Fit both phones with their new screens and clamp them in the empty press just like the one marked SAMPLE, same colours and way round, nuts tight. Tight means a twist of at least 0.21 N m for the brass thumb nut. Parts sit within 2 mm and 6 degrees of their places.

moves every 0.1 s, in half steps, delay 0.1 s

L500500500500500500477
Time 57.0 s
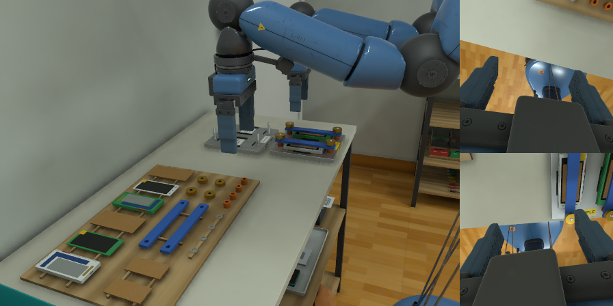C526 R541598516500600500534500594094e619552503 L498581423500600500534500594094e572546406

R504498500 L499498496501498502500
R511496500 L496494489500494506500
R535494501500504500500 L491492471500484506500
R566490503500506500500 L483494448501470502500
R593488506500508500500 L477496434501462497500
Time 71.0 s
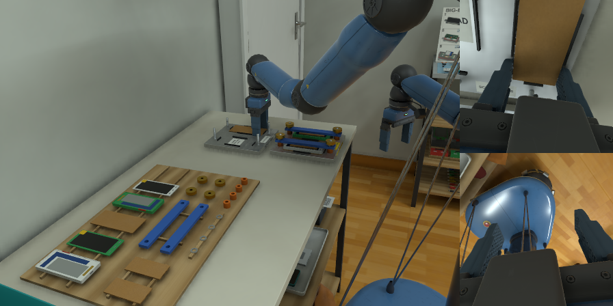C526 R626651550500600500587500550094e664608482 L516642573500600500543500590066e546586499

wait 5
L501500497
hold
hold
hold
L499480498500500500504
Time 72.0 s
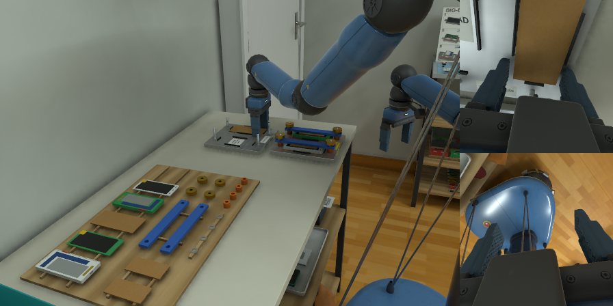C526 R626651550500600500587500550094e664608482 L516642573500600500543500590068e546587499

L498464494
L488466481
L476476462500498500500
L457488431
L440496406
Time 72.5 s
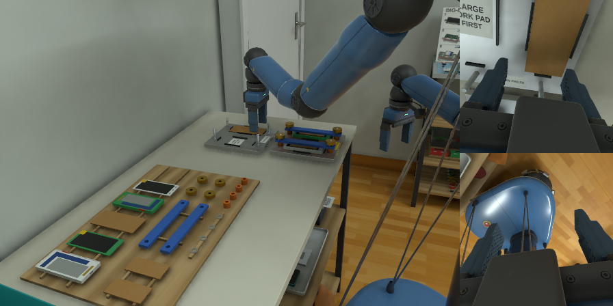C526 R626651550500600500587500550094e664608482 L514635569500600500543500590072e545589496

L430500390
L425502384
L426502381504498505500
L427500383508498510500
L427500383506498510500
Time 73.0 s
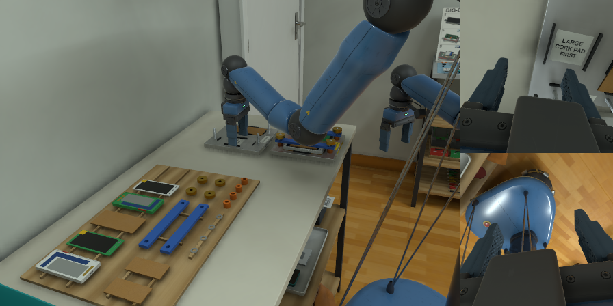C526 R626651550500600500587500550094e664608482 L495635539499600502542498591072e541600477

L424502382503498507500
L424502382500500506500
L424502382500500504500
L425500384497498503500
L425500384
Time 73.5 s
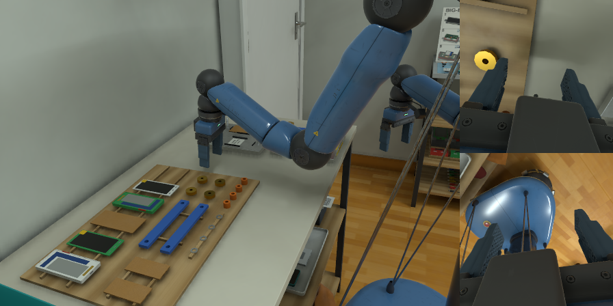C526 R626651550500600500587500550094e664608482 L474635507493600507542497591072e539606460

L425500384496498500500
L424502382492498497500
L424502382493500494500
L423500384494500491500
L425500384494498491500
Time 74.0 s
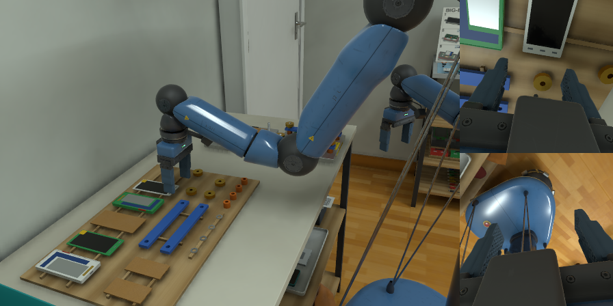C526 R626651550500600500587500550094e664608482 L454635475495600503541499591072e528604451

L428500387495498493500
L436500401
L449500421
L467500451
L484498476
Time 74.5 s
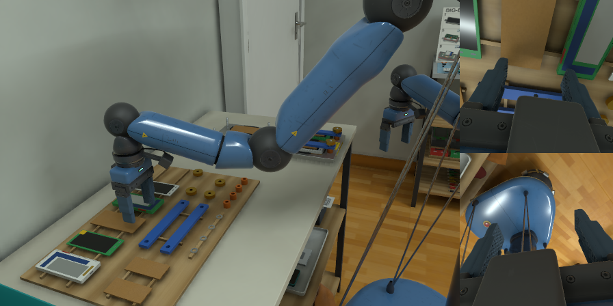C526 R626651550500600500587500550094e664608482 L435636447500600500540499592072e513595441

L495498493
L499500498500500500500
L500500500
hold
hold
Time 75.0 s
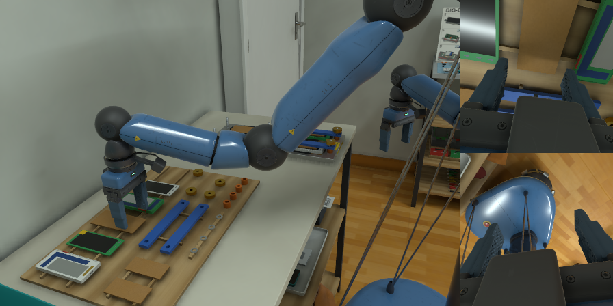C526 R626651550500600500587500550094e664608482 L433636444500600500540500592072e511593440

L499504503
L499512503
L499522503
L501530502
L501526502
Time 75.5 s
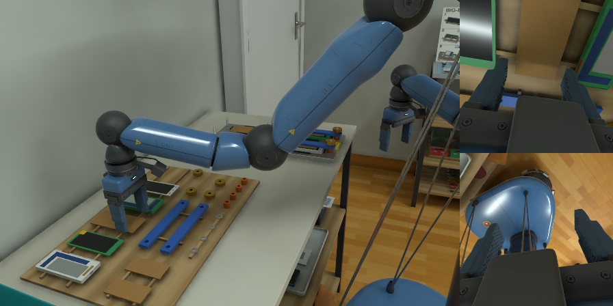C526 R626651550500600500587500550094e664608482 L433639444500600500540500592072e511593440

L500516500
L500506500
hold
hold
L500500500500500500483
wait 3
